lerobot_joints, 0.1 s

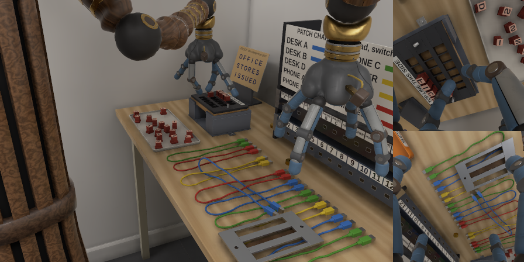R joints 100 91 -122 133 68 -66 -53, 358 -499 216, 0 0 -100, 0 100 0, 195, tips 0 -110 179, 109 0 179, 0 109 179, -109 0 179. L joints -73 48 92 104 -48 -97 -27, 602 99 143, 2 0 -100, -100 -2 -2, 22, tips 0 21 179, 145 0 159, 0 -21 179, -144 0 159. Torso joints 517. Camera -273 -792 550, 62 66 -42, 73 -69 0
{"right_j1.pos": 100.2, "right_j2.pos": 91.3, "right_j3.pos": -122.0, "right_j4.pos": 132.8, "right_j5.pos": 67.9, "right_j6.pos": -66.2, "right_j7.pos": -53.1, "right_grip.pos": 100, "right_thumb_x.pos": 0.0, "right_thumb_y.pos": -109.6, "right_thumb_z.pos": 178.9, "right_index_x.pos": 109.4, "right_index_y.pos": 0.0, "right_index_z.pos": 179.0, "right_middle_x.pos": 0.0, "right_middle_y.pos": 109.4, "right_middle_z.pos": 179.0, "right_ring_x.pos": -109.4, "right_ring_y.pos": 0.0, "right_ring_z.pos": 179.0, "left_j1.pos": -73.2, "left_j2.pos": 48.4, "left_j3.pos": 91.6, "left_j4.pos": 104.0, "left_j5.pos": -48.3, "left_j6.pos": -97.2, "left_j7.pos": -27.0, "left_grip.pos": 11, "left_thumb_x.pos": 0.0, "left_thumb_y.pos": 20.7, "left_thumb_z.pos": 179.1, "left_index_x.pos": 144.8, "left_index_y.pos": 0.0, "left_index_z.pos": 158.7, "left_middle_x.pos": -0.1, "left_middle_y.pos": -21.3, "left_middle_z.pos": 179.1, "left_ring_x.pos": -143.9, "left_ring_y.pos": 0.0, "left_ring_z.pos": 159.5, "t1.pos": 516.6}

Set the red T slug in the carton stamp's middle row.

{"right_j1.pos": 100.1, "right_j2.pos": 91.2, "right_j3.pos": -121.9, "right_j4.pos": 132.7, "right_j5.pos": 67.9, "right_j6.pos": -66.3, "right_j7.pos": -53.0, "right_grip.pos": 100, "right_thumb_x.pos": 0.0, "right_thumb_y.pos": -109.6, "right_thumb_z.pos": 178.9, "right_index_x.pos": 109.4, "right_index_y.pos": 0.0, "right_index_z.pos": 179.0, "right_middle_x.pos": 0.0, "right_middle_y.pos": 109.4, "right_middle_z.pos": 179.0, "right_ring_x.pos": -109.4, "right_ring_y.pos": 0.0, "right_ring_z.pos": 179.0, "left_j1.pos": -81.9, "left_j2.pos": 51.4, "left_j3.pos": 99.6, "left_j4.pos": 108.6, "left_j5.pos": -50.6, "left_j6.pos": -94.1, "left_j7.pos": -9.2, "left_grip.pos": 11, "left_thumb_x.pos": 0.0, "left_thumb_y.pos": 20.6, "left_thumb_z.pos": 179.2, "left_index_x.pos": 145.8, "left_index_y.pos": 0.0, "left_index_z.pos": 158.1, "left_middle_x.pos": -0.1, "left_middle_y.pos": -21.0, "left_middle_z.pos": 179.2, "left_ring_x.pos": -145.5, "left_ring_y.pos": 0.0, "left_ring_z.pos": 158.1, "t1.pos": 516.7}
